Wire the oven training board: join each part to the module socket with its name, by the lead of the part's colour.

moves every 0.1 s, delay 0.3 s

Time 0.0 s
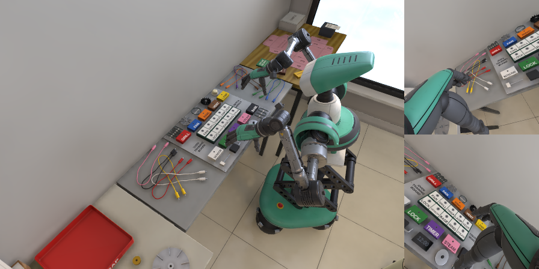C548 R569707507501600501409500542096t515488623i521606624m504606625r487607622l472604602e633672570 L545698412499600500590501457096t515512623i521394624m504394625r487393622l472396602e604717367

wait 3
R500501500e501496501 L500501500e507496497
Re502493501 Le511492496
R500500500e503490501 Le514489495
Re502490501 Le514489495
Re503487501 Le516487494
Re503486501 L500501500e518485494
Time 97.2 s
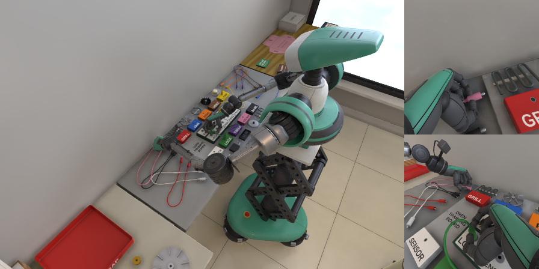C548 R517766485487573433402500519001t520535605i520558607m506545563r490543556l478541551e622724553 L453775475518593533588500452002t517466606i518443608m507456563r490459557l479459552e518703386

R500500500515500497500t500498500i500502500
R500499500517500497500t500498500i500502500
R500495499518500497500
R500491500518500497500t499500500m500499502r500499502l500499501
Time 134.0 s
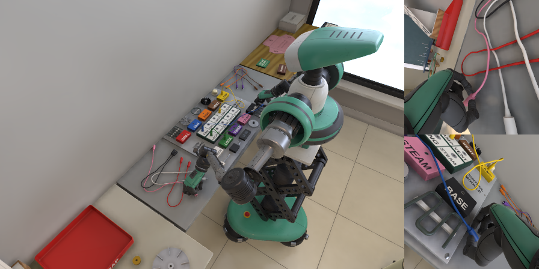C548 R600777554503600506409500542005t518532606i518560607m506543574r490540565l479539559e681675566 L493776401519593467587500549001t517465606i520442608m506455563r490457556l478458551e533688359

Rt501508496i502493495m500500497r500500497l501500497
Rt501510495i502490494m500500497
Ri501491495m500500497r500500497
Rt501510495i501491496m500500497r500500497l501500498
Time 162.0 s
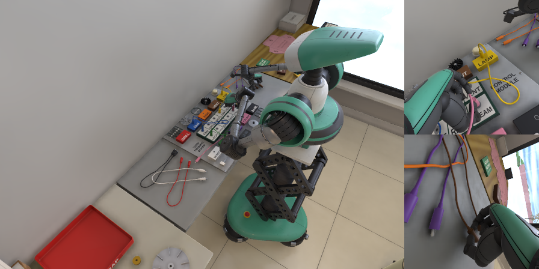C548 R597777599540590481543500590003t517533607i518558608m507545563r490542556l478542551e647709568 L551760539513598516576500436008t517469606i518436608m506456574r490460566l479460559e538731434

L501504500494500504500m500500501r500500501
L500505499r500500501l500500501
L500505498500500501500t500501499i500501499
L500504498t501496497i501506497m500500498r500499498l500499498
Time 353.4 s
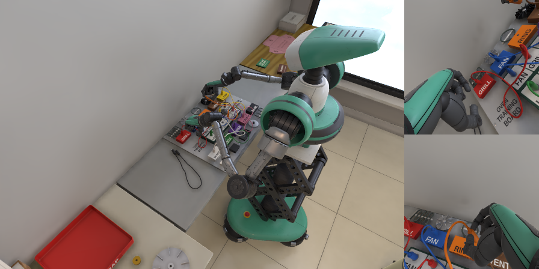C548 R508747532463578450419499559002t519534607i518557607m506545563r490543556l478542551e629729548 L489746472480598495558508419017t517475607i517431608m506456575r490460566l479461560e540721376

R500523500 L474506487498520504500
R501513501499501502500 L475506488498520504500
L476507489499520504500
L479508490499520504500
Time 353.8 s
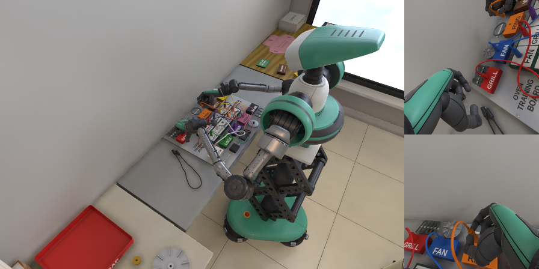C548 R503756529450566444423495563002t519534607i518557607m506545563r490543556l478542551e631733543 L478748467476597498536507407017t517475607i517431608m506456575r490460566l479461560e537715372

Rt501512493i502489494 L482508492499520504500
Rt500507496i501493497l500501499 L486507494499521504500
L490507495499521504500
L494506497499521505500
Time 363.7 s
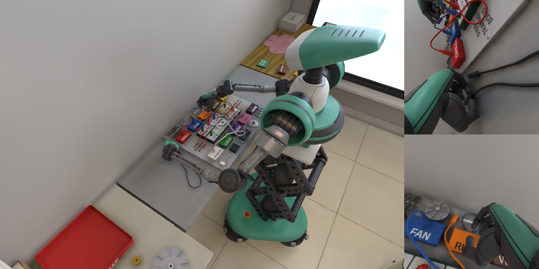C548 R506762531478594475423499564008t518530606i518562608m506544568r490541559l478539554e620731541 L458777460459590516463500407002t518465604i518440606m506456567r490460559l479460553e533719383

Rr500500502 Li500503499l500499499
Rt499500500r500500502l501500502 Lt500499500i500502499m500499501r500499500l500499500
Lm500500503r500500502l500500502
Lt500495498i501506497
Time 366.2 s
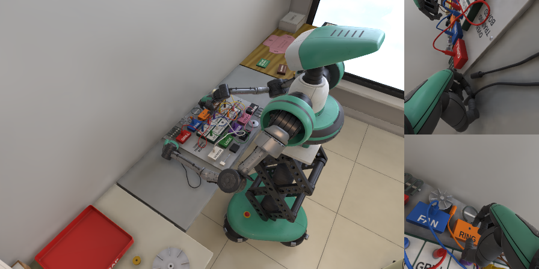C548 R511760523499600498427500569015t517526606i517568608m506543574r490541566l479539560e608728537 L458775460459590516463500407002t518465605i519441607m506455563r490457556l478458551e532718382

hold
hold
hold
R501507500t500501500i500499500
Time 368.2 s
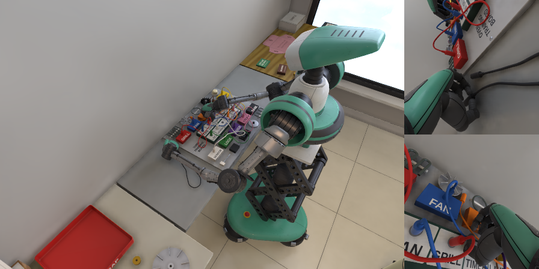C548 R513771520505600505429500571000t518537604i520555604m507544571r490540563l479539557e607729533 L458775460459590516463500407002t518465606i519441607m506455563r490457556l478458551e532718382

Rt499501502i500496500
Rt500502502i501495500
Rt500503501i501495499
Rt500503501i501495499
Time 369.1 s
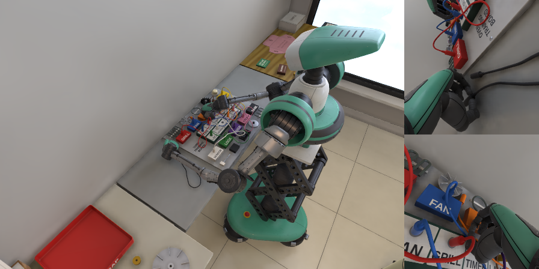C548 R513771520505600505429500571000t518541607i519551609m507544574r490540566l479539560e607729533 L458775460459590516463500407001t518465606i519441607m506455563r490457556l478458551e532718382

R500483500t500502498i501497497
R500487499t501505496i502494495m500500498r500500498l500500499
R500494500t501508494i502490493m500500497r500500497l500500497
Rt502511493i502489492m500500497r500500497l501500497
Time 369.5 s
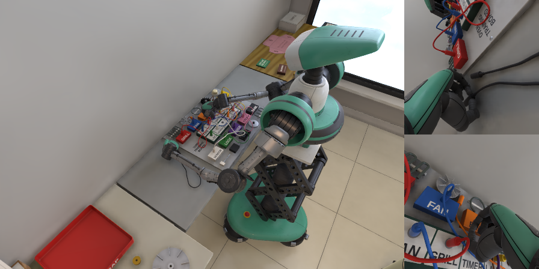C548 R513767520505600505429500571000t517542608i519552610m507544574r490540566l479539560e607729533 L458775460459590516463500407001t518465606i519441607m506455563r490457556l478458551e532718382

Rt501506496i500493495m500500497r500500497l501501497
Rt501501499i501498498m500500497r500500497l501501498
Ri501498498m500500497r500500497l500500498
R500498500i501499498l500500498
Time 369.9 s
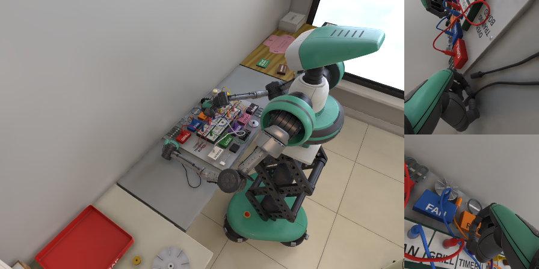C548 R513765520505600505429500571000t517542606i519552608m507544571r490540563l479539557e606729533 L458775460459590516463500407001t518465606i519441607m506455563r490457556l478458551e532718382

R498490501500497500500t500497500i500503499r499500500l500500499
R495481503500493500500t499489501i498512500m500500503r500500502l500500502e496492510
R493475505499488500500t499482501i498518501m500500506
R493475506499483500500i498515500r500500502l500499505
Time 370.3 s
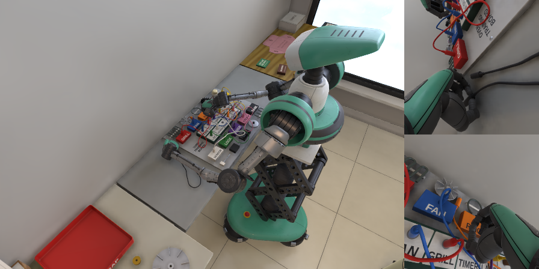C548 R513765520505600505429500571000t517542606i520553608m507544568r490540560l479540554e606729533 L458775460459590516463500407001t518465606i519441607m506455563r490457556l478458551e532718382

R495482504499481500500t500490501r500500502
R498492502500480500500t500496499r500500502
R499499500499480500500t500499499r500500502
R500501501499480500500r500500502
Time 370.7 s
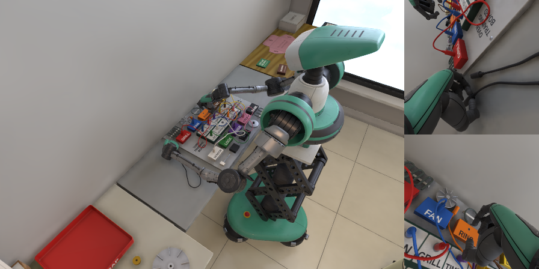C548 R510755522504600505417501556018t516524607i518571608m507544574r490540563l478539558e605725538 L458775460459590516463500407001t518465606i519441607m506455563r490457556l478458551e532718382

R500500501499480500500t500501500i499499500
R500500501499480500500
R499500501499480500500i500499500
R499500500499480500500
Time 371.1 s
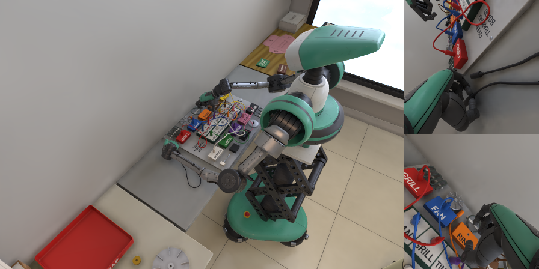C548 R510755522503600506404501527020t516522606i517572608m507544574r490540566l478539560e609723544 L458775460459590516463500407001t518465606i519441607m506455563r490457556l478458551e532718382

R499500500500480501500
R500500500500481501500
R500500500499481500500
R500500500499480500500e500490509
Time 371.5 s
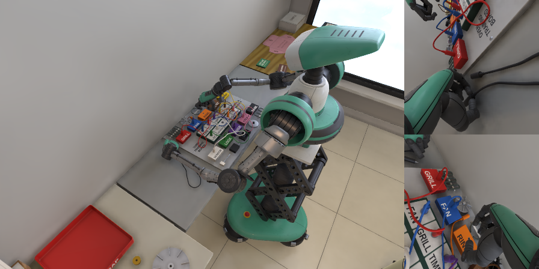C548 R509755522502600506400501503019t517523606i517571608m507544574r490540566l478539560e611722547 L458775460459590516463500407001t518465606i519441607m506455563r490457556l478458551e532718382

R499500501499480500500
R499500501499480500500
R500500500499480500500
R500500500499480500500
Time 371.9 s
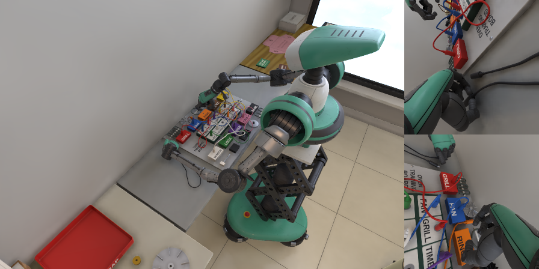C548 R509755522500600506403501475019t517523606i517571608m507544574r490540566l478539560e612719551 L458775460459590516463500407001t518465606i519441607m506455563r490457556l478458551e532718382

R500500499500480500500 Lt499491496
R499500499500480500500
R501504499499480500500
R502509498499480500500
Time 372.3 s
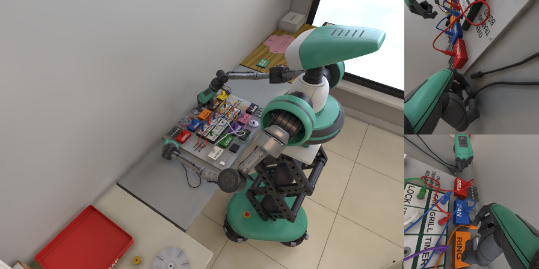C548 R509755522498600504415501447019t517523606i517571608m507544574r490540566l478539560e610716553 L458775460459590516463500407001t518465606i519441607m506455563r490457556l478458551e532718382

R504514497500480500500
R505518496500481500500
R506521496500487500500
R506521496
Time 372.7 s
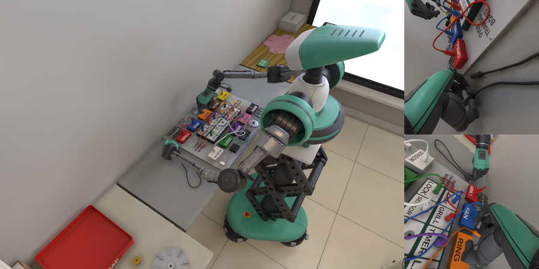C548 R509758521497600503434500425019t517523606i517571608m507544574r490540566l478539560e607714552 L458775460459590516463500407001t517465606i519441607m506455563r490457556l478458551e532718382

R504513497
R502505499
R500500500500500500500
hold
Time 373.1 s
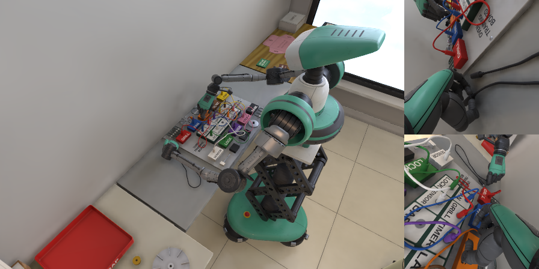C548 R511766520497600503443500418019t517523606i517571608m507544574r490540566l478539560e606716550 L458775460459590516463500407001t517465606i519441607m506455563r490457556l478458551e532718382

hold
R501508500
R501516500
R502518500
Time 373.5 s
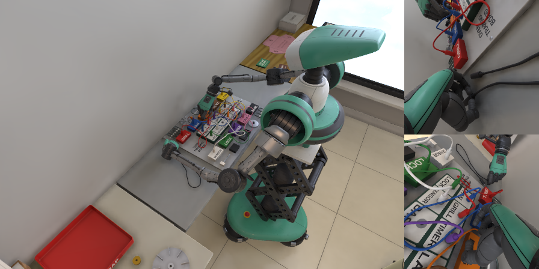C548 R511766520497600503443500418019t517523606i517571608m507544574r490540566l478539560e607716550 L458775460459590516463500407001t517465606i519441607m506455563r490457556l478458551e532718382

R500513501
R500511501
R500510500
R501508500
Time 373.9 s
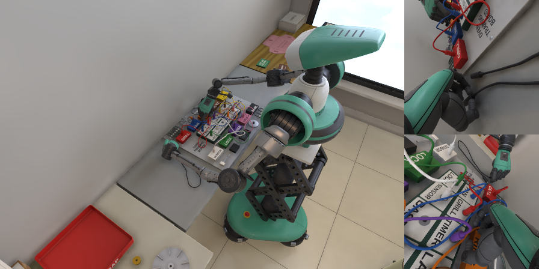C548 R512771520497600502443500418019t517523606i517571608m507544574r490540566l478539560e607718548 L458775460459590516463500407001t517465606i519441607m506455563r490457556l478458551e532718382

R501506500
hold
hold
R501502500t500502500i500497500
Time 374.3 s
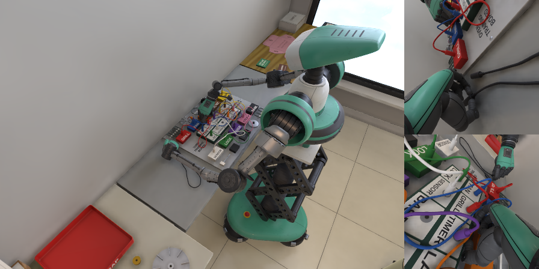C548 R511775520497600502443500418019t517523606i517571608m507544574r490540566l478539560e607719547 L458775460459590516463500407001t517465606i519441607m506455563r490457556l478458551e532718382

Rt500501500i500498500
Rt501505499i501495498m500500499r500500499l501500499
Rt501509498i502492497m500500497r500500497l501500497
Rt501511497i502490496
R501501500t501509497m500500497r500500497l501500497
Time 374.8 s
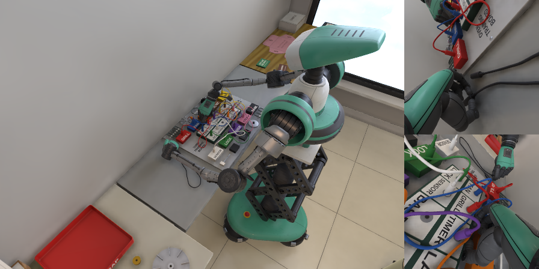C548 R511775520496600502443500418016t517525606i517568607m507544573r490540566l479539559e607719547 L458775460459590516463500407001t517465606i519441607m506455563r490457556l478458551e532718382

R501501500t500506498i500495499m500500497r500500497l501500497
Rt500504499i500496500m500500497r500500497
Rt500500501i500499502m500500497r500500497l500500498
Rt500500501i500499501m500500497r500500497l500500498
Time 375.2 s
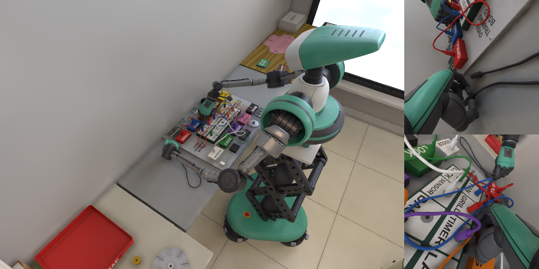C548 R512775519497600502443500418000t518537603i519558604m507544569r491540561l480539555e607719547 L458775460459590516463500407001t517465606i519441607m506455563r490457556l478458551e532718382

Rt500501501i500498501m500500497
Rt500503500i500497500m500500497r499501498l500501499
Rt501507498i501494498
Rt501508497i501493497r499502499l500501499
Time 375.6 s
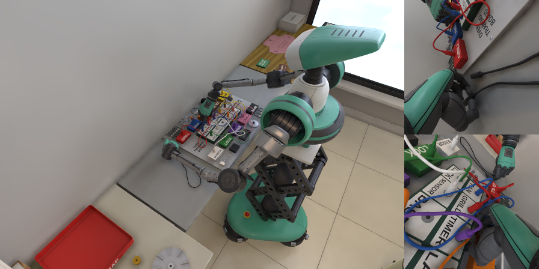C548 R512776520497600503443500418000t518538604i519556605m507545565r491540558l479539553e607719547 L458775460459590516463500407001t517465606i519441607m506455563r490457556l478458551e532718382

Ri501494498l500501499
R500499500t500507497i501494498
R500496500i501493498r500502499l500501499
R500491500t501508496i501493497
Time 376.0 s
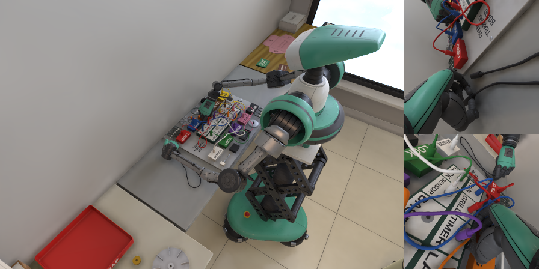C548 R512776520497600503443500418000t518542604i519553605m507545563r490541557l478541552e607719547 L458775460459590516463500407001t517465606i519441607m506455563r490457556l478458551e532718382

R500485500i501492497
R500480500t501509495i502492496
R501476500
R500475500t501510495
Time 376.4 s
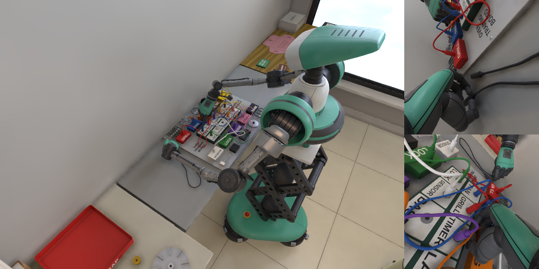C548 R512773520497600503443500418000t518541605i520552606m507545563r490543556l478542551e607718548 L458775460459590516463500407001t517465606i519441607m506455563r490457556l478458551e532718382

R500482500
hold
Ri502491495
hold
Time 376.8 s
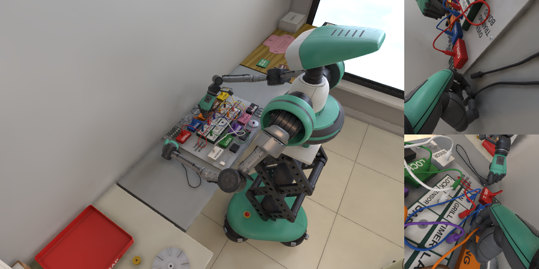C548 R512764520497600503443500418000t518542606i519552607m507545563r490543556l478542551e607716550 L458775460459590516463500407001t517465606i519441607m506455563r490457556l478458551e532718382

Rt502510494
R500494500
R500483500
R500467500500503500500
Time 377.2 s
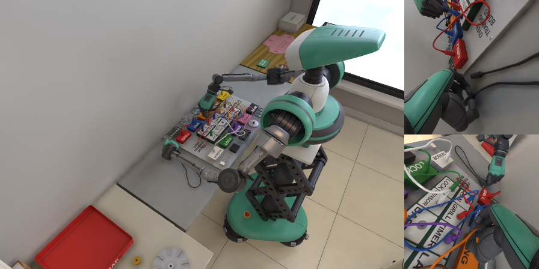C548 R512763520497600503443500418000t518542606i519551607m507545563r490543556l478542551e607716550 L458775460459590516463500407001t517465606i519441607m506455563r490457556l478458551e532718382

R500453499500508499500
R501444501501513498500e498482515
R503442504502517497500
R507443509502519497500
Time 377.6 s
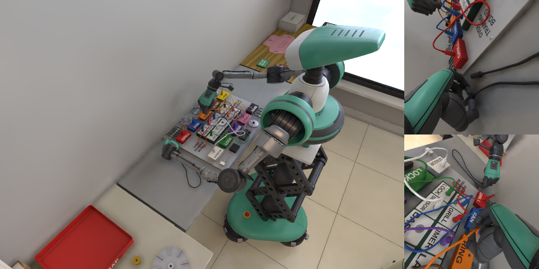C548 R512752520497600503439501421000t518542606i519551607m507545563r490543556l478542551e607713553 L458775460459590516463500407001t517465606i519441607m506455563r490457556l478458551e532718382

R512445514502520498500
R518450522502520498500
R525458529503520498500
R530469535503519498500
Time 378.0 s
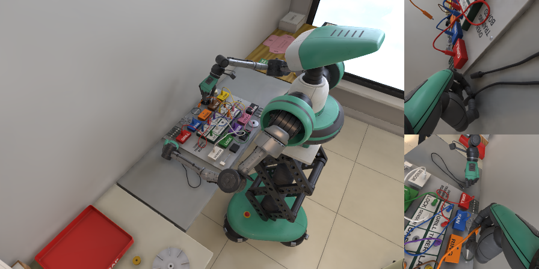C548 R515729523502600506421505439000t518542606i519551607m507545563r490543556l478542551e608706559 L458775460459590516463500407001t517465606i519441607m506455563r490457556l478458551e532718382

R535483540502519499500
R538495543502518499500 Lt501491497
R539502544502518499500
R539504543502517499500
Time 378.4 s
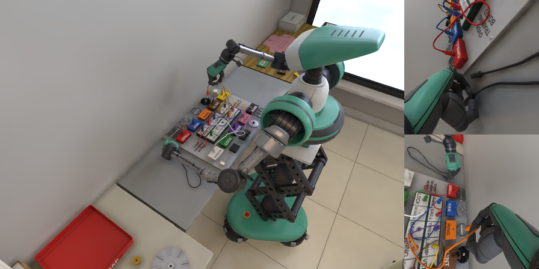C548 R526716536505600508408508462000t518542606i519551607m507545563r490543556l478542551e618701567 L458775460459590516463500407001t517465606i519441607m506455563r490457556l478458551e532718382

R532503535502513499500
R517501519501507499500
hold
hold
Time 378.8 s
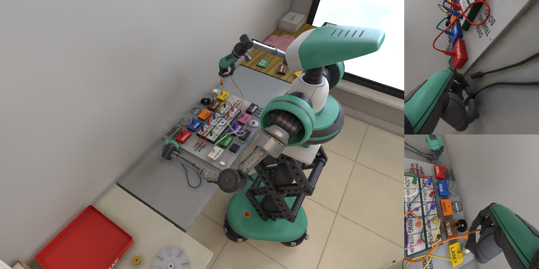C548 R541717551508599509402509483000t518542606i519551607m507545563r490543556l478542551e633700571 L458775460459590516463500407001t518465606i519441607m506455563r490457556l478458551e532718382

R499500500500500500500
R507500507500502500500
R518500519501506501500
R526500528501510501500
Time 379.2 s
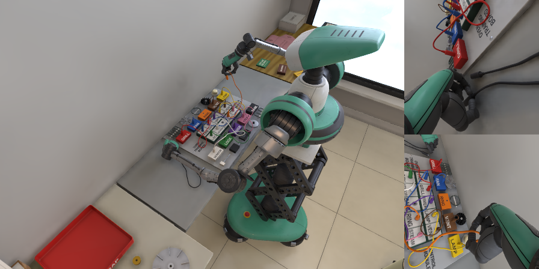C548 R543717554509599509401510487000t518542606i519551607m507545563r490543556l478542551e638699572 L458775460459590516463500407001t518465606i519441607m506455563r490457556l478458551e532718382

R529500532501511501500
R531499534500512501500
R535497538501513501500
R538500541501514501500
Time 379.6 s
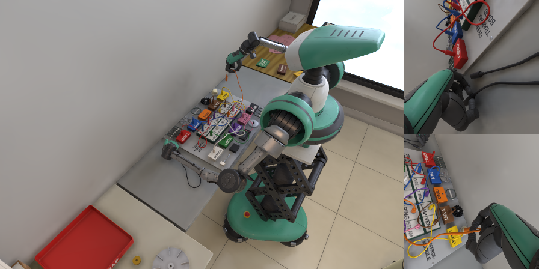C548 R550718562508599510400509497000t518542606i519551607m507545563r490543556l478542551e646698573 L458775460459590516463500407001t518465606i519441607m506455563r490457556l478458551e532718382

R539508541501514502500
R536522536500514502500
R530536528500514503500
R521548519499514503500
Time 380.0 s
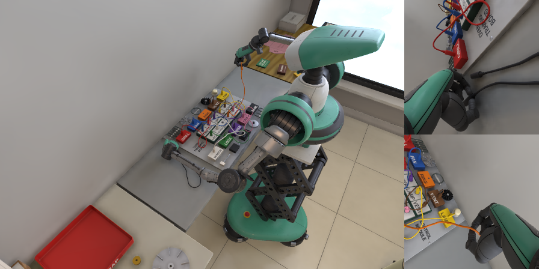C548 R567719579508599509402506517000t518542606i519551607m507545563r490543556l478542551e670684571 L458775460459590516463500407001t518465606i519441607m506455563r490457556l478458551e532718382

R514554510499514503500
R507557503499513502500
R503558497499512502500
R498558493499512503500
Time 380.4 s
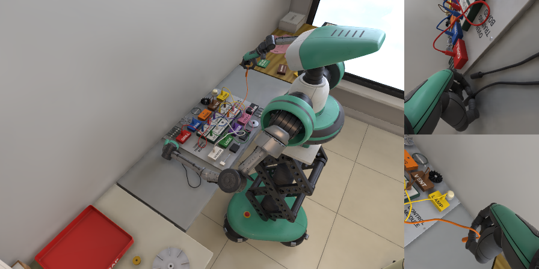C548 R576733587506600506406503534000t518542606i519551607m507545563r490543556l478542551e679670568 L458775460459590516463500407001t518465606i519441607m506455563r490457556l478458551e532718382

R495557489499513503500
R493551488499511502500
R494542490500507501500e490535496
R496528493
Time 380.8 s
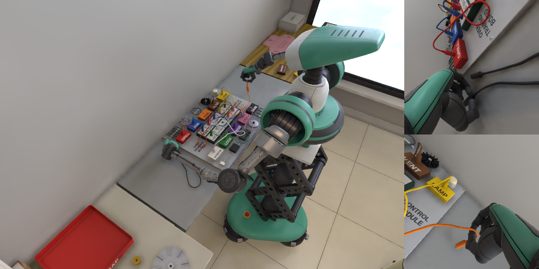C548 R576760585503600503415501552000t518542606i519551607m507545563r490543556l478542551e676683568 L458775460459590516463500407001t518465606i519441607m506455563r490457556l478458551e532718382

R498513497
hold
hold
hold
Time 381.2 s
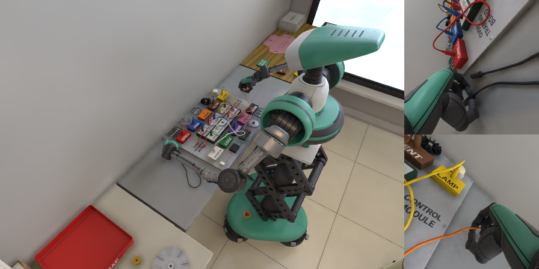C548 R574772581502600503418500557000t518542606i519551607m507545563r490543556l478542551e673694567 L458775460459590516463500407001t518465606i519441607m506455563r490457556l478458551e532718382

R500505500
R500511500
Rt501503498i501499498m500500502r500499502l500499501
R500503500t499489501i498513501m500499504r500499504l501498506
